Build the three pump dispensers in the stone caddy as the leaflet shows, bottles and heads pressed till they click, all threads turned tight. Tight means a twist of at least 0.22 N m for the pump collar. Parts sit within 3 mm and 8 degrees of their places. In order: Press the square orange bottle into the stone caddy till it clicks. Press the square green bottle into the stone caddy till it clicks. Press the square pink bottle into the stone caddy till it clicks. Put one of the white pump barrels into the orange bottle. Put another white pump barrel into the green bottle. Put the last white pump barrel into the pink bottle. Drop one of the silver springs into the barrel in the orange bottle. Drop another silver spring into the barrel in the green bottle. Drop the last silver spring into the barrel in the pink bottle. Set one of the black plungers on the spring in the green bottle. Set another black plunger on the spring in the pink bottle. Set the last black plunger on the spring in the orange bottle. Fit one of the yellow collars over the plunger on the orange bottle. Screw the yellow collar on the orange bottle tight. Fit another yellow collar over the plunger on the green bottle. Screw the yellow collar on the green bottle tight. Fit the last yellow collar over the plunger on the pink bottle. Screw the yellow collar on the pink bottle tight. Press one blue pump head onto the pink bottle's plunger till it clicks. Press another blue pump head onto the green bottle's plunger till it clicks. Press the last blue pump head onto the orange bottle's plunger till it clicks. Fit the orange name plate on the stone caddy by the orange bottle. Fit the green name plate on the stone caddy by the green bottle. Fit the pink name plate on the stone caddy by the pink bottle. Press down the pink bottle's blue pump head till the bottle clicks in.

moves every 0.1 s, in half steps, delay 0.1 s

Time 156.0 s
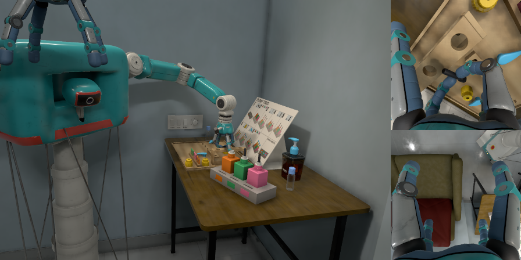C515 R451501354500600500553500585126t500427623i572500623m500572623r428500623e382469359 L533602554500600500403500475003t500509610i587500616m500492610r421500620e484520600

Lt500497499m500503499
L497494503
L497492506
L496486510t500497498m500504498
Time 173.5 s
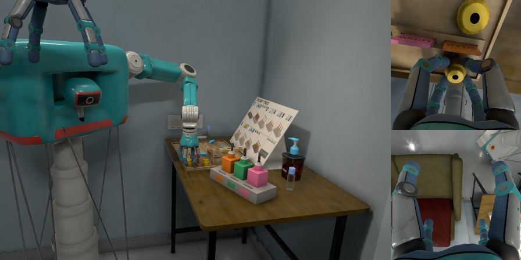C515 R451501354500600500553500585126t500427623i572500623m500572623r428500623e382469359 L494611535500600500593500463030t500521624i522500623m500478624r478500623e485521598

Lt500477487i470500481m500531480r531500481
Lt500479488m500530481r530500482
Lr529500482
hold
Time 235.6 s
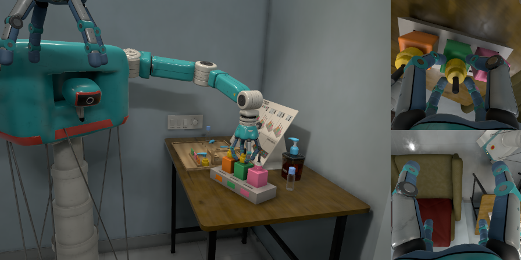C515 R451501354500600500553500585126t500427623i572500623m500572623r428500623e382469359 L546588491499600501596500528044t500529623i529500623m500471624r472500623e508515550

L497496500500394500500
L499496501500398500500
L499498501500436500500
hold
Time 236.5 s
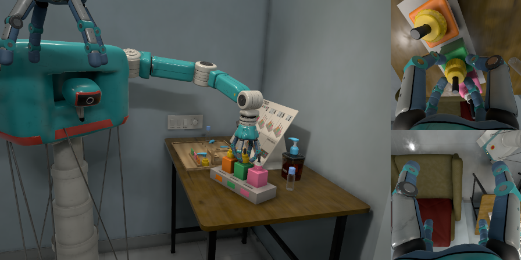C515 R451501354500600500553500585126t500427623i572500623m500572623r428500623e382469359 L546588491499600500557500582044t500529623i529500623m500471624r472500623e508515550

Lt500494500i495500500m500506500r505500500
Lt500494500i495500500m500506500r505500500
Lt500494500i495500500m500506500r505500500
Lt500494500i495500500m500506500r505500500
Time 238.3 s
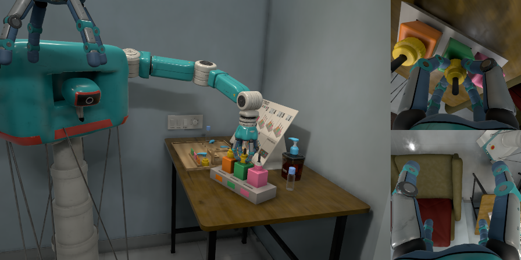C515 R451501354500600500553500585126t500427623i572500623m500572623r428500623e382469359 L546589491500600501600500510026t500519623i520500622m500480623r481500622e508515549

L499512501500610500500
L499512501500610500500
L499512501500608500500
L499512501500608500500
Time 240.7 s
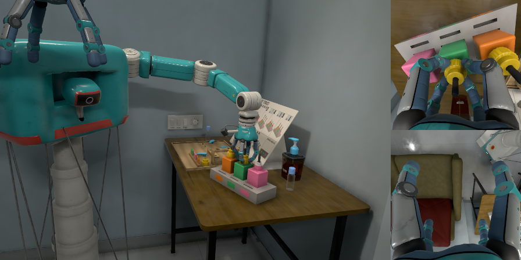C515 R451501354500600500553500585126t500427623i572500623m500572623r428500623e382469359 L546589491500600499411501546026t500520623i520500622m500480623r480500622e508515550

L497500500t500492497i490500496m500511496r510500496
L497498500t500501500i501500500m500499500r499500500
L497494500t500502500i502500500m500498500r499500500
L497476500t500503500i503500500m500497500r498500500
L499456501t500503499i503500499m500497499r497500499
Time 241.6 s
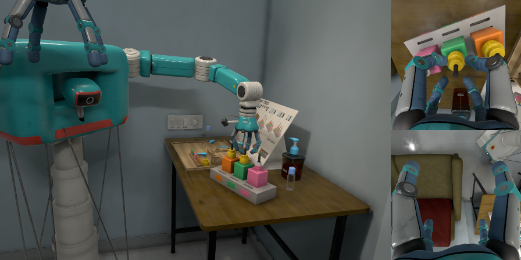C515 R451501354500600500553500585126t500427623i572500623m500572623r428500623e382469359 L546579491500600499412501547044t500529623i528500622m500471623r472500622e508509552

hold
Li501500500
hold
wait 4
L496478501499488501500t500492500i492500500m500508500r508500500
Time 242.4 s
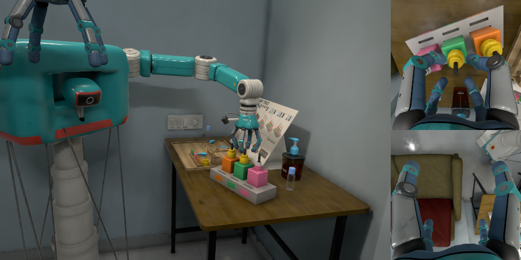C515 R451501354500600500553500585126t500427623i572500623m500572623r428500623e382469359 L546579491500600500412500548046t500529623i529500623m500470623r470500623e508509552

L493456507499470499500t500488500i489500500m500512500r512500500
L476454530499440493500t500488500i488500500m500512500r512500500
L457464553498414487500t500488500i488500500m500513500r513500500
L444486566494406483500t500498499i497500499m500504499r504500499
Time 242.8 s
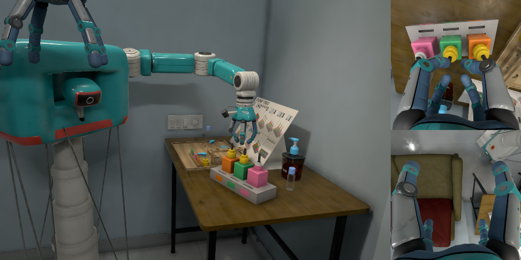C515 R451501354500600500553500585126t500427623i572500623m500572623r428500623e382469359 L541571497506600499400506507020t500516623i518500623m500483624r482500624e506503562

L441506568490406479500t500498500i498500500m500503500r503500500
L440516570486406477500t500499499i498500499m500503499r502500499
L440518570483404478500t500499500i499500500m500502500r502500500
L440518570477406478500t500496500i496500500m500504500r504500500
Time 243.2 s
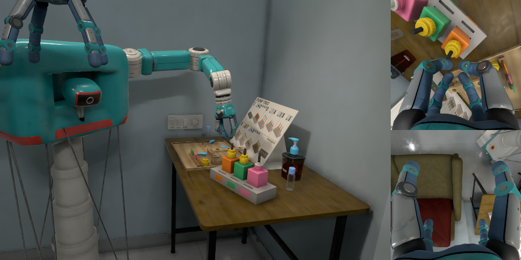C515 R451501354500600500553500585126t500427623i572500623m500572623r428500623e382469359 L529573512523597499423518439014t500514623i515500623m500487623r486500623e499500581

L440516570473408476500i496500500
L441516568470410476500t500498499i496500498m500504498r504500498
L443518570466410478500t500499500i499500500m500501500r501500500
L457514553470432482500i499500500
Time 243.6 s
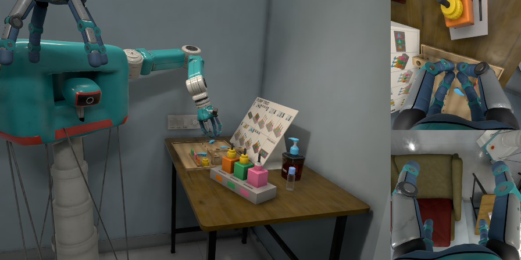C515 R451501354500600500553500585126t500427623i572500623m500572623r428500623e382469359 L516577527541591499482507402007t500511622i511500622m500490622r490500622e488498594

L478508526484464490500i500500501
L490506510493484496500
L493504507494490497500
L493502507494490497500
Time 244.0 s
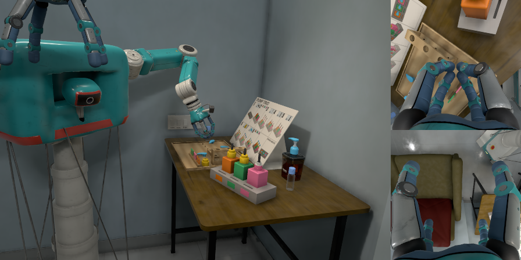C515 R451501354500600500553500585126t500427623i572500623m500572623r428500623e382469359 L513579531546589499501498400008t500511623i511500623m500489623r489500623e486498597

L493502507496490499500
L493504507496490499500
L494504509494490497500
L494504509494490497500
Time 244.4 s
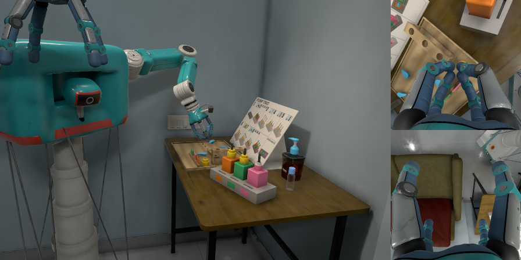C515 R451501354500600500553500585126t500427623i572500623m500572623r428500623e382469359 L512580533547588499509494401008t500511623i511500623m500489623r489500623e485499598

L492504509494490497500
L492502509494490497500
L494502509494492497500e492512506
L494506503496494499500e490530513
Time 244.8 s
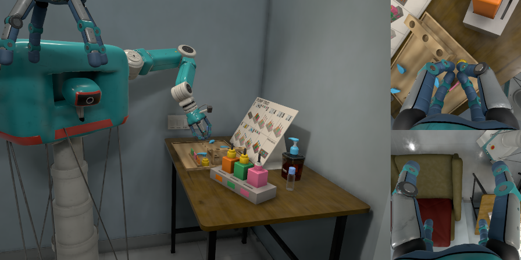C515 R451501354500600500553500585126t500427623i572500623m500572623r428500623e382469359 L510581534549587498516489402008t500511623i511500623m500489623r489500623e484500600

L492506500496494499500e485548521
L493502507494490497500e475558528
L492502509494490497500e468564527
L492504506494492497500e466570523
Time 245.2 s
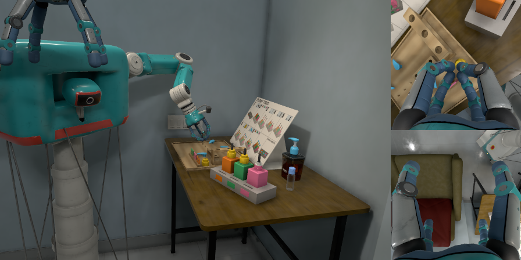C515 R451501354500600500553500585126t500427623i572500623m500572623r428500623e382469359 L509583535550586498522485404008t500511623i511500623m500489623r489500623e479512605

L493504510494488497500e463566523
L493530516482464499500e459578516
L492562514465440499500e452592512
L493564507467446499500
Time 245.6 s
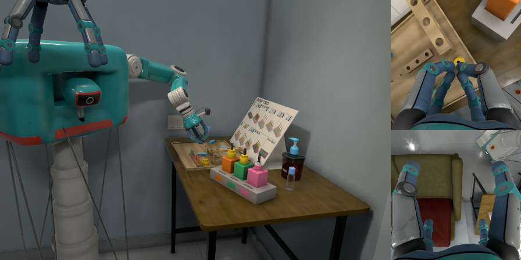C515 R451501354500600500553500585126t500427623i572500623m500572623r428500623e382469359 L508590538551586499547471416008t500511623i511500623m500489623r489500623e470529609

L497548503480466500500
L500526500492486500500
hold
L497498500
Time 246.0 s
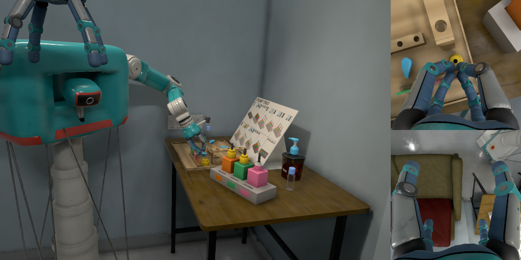C515 R451501354500600500553500585126t500427623i572500623m500572623r428500623e382469359 L507597538551586499559464428008t500511623i511500623m500489623r489500623e466537608

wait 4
L500496500
hold
hold
L510510499
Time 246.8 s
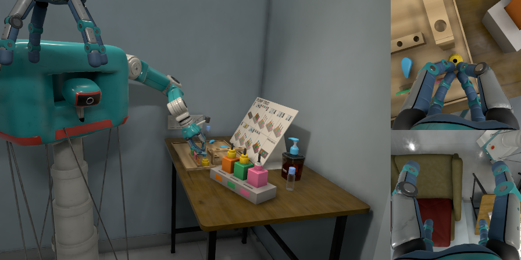C515 R451501354500600500553500585126t500427623i572500623m500572623r428500623e382469359 L507597538551586499559464428008t500511623i511500623m500489623r489500623e466536608

L523522497
L525528497
L523528497
L514522500
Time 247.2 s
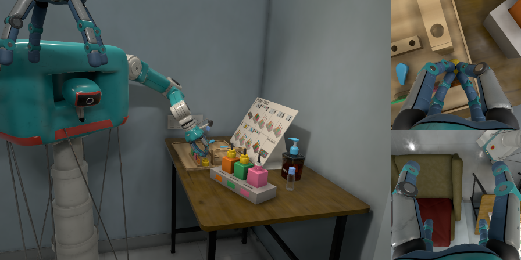C515 R451501354500600500553500585126t500427623i572500623m500572623r428500623e382469359 L512602538551586499559464427008t500511623i511500623m500489623r489500623e467541606

L506514500
L501506501
hold
hold
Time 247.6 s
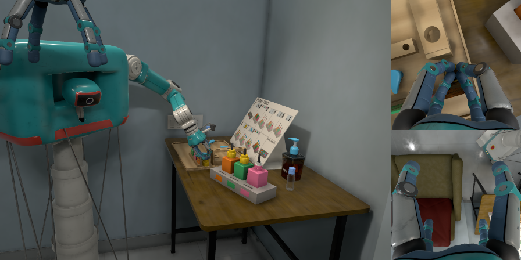C515 R451501354500600500553500585126t500427623i572500623m500572623r428500623e382469359 L513605537551586499559464427007t500511623i511500623m500490623r492500622e466542606

Lr496500502
hold
Lm500499500r495500502
L499500507
L500500517r494500503
L500500528
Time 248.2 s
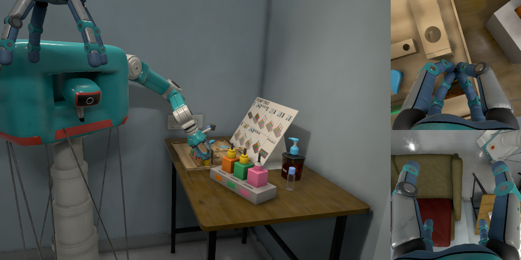C515 R451501354500600500553500585126t500427623i572500623m500572623r428500623e382469359 L513605538551586499559464427007t500511623i511500623m500490623r491500622e466541607

L500500534r494500503
L499502533500498500500r494500503
L500502531
L500502534r494500503
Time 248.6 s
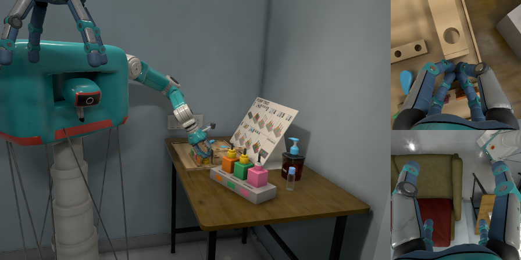C515 R451501354500600500553500585126t500427623i572500623m500572623r428500623e382469359 L514605544552586499559463428007t500511623i511500623m500490623r491500622e464535610

L500502534r493500503
L500502534
L500502534
L500502534r493500503
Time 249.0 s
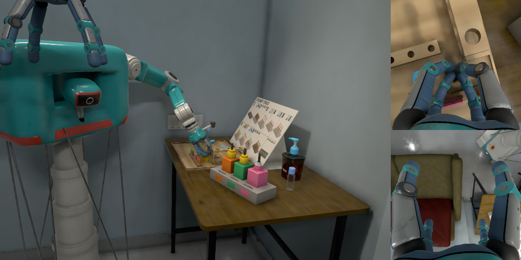C515 R451501354500600500553500585126t500427623i572500623m500572623r428500623e382469359 L514605551552586499559463428008t500511623i511500623m500490623r490500623e462529613

L499502533500500500500
L499502527
Lr493500503
hold
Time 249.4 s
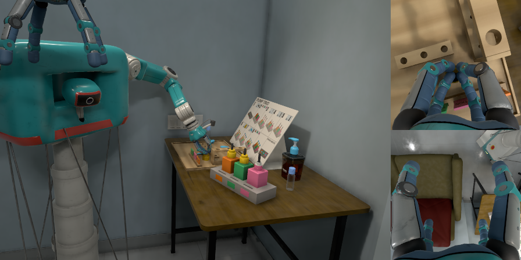C515 R451501354500600500553500585126t500427623i572500623m500572623r428500623e382469359 L514605556552585498559463428008t500511623i511500623m500489623r490500623e460525615

hold
Lr493500504
L500498503501498504500t500508500i508500500m500492500r484500503
L500486503499492513500t500516500i515500500m500485500r474500502e518474496
L499478501497488520500t500514500m500486500r472500501
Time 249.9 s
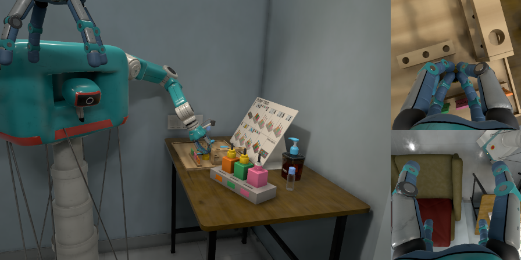C515 R451501354500600500553500585126t500427623i572500623m500572623r428500623e382469359 L514604556550587499560465429015t500515623i514500623m500486623r486500623e462522615

L499474501496484524500r477500499
L500472500495480528500r498500499
L499474499495480531500r508500499
L499474499495482531500r511500499
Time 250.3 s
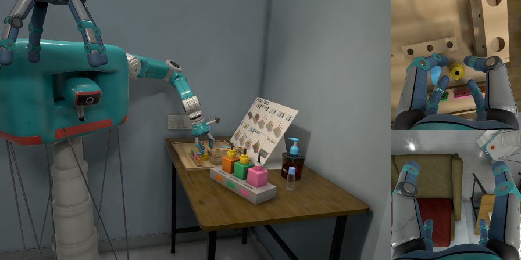C515 R451501354500600500553500585126t500427623i572500623m500572623r428500623e382469359 L514600557532595502575476438038t500526623i526500623m500475623r464500624e468515613

L499474501495482531500
L499474501495480531500
L497474500496480530500
L499480499496484524500r501500500
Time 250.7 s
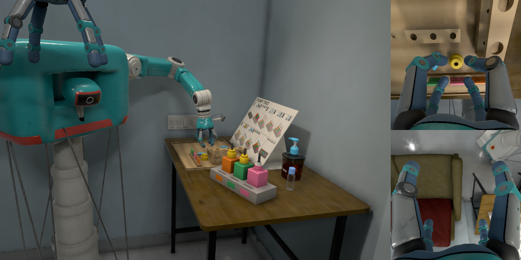C515 R451501354500600500553500585126t500427623i572500623m500572623r428500623e382469359 L514595557508600501587493451038t500526623i526500623m500474623r473500623e471513610

L499490499
hold
L499496501500500500500
hold
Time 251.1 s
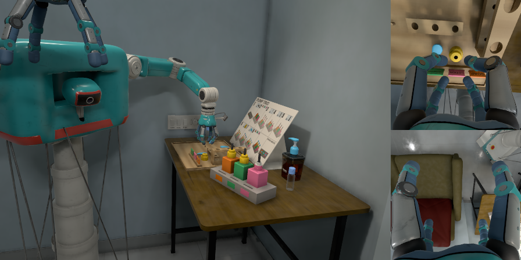C515 R451501354500600500553500585126t500427623i572500623m500572623r428500623e382469359 L513593556500600500590500455039t500526623i526500623m500474623r474500623e472513610

hold
L496516499
L493534499
L493544499
